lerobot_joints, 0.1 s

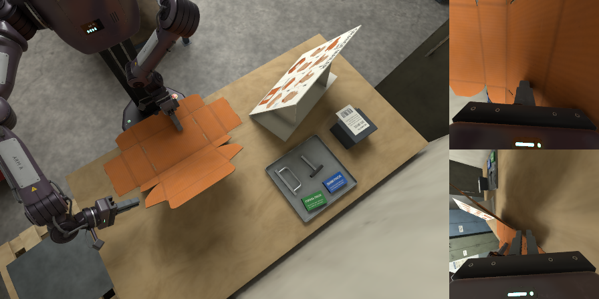R joints 87 33 -118 39 -27 72 125, 670 -228 971, 7 82 -57, 17 -57 -80, 9. L joints 99 -5 -137 112 -73 -57 129, 474 45 897, 82 0 -57, -57 0 -82, 0. Torso joints 758. Base. Camera 905 -22 1786, -26 18 -95, 55 84 1
{"right_j1.pos": 87.1, "right_j2.pos": 33.3, "right_j3.pos": -118.4, "right_j4.pos": 38.5, "right_j5.pos": -27.2, "right_j6.pos": 71.6, "right_j7.pos": 125.2, "right_grip.pos": 8, "left_j1.pos": 99.4, "left_j2.pos": -5.0, "left_j3.pos": -136.7, "left_j4.pos": 112.4, "left_j5.pos": -73.4, "left_j6.pos": -57.0, "left_j7.pos": 128.8, "left_grip.pos": 0, "t1.pos": 758.3, "forward.pos": 0.0, "left.pos": 0.0, "turn_left.pos": 0.0}

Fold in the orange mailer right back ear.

{"right_j1.pos": 87.3, "right_j2.pos": 27.7, "right_j3.pos": -124.1, "right_j4.pos": 32.9, "right_j5.pos": -28.8, "right_j6.pos": 73.5, "right_j7.pos": 130.2, "right_grip.pos": 0, "left_j1.pos": 99.1, "left_j2.pos": -5.1, "left_j3.pos": -137.1, "left_j4.pos": 112.0, "left_j5.pos": -72.6, "left_j6.pos": -57.1, "left_j7.pos": 128.4, "left_grip.pos": 0, "t1.pos": 759.3, "forward.pos": -0.2, "left.pos": 0.1, "turn_left.pos": 0.0}
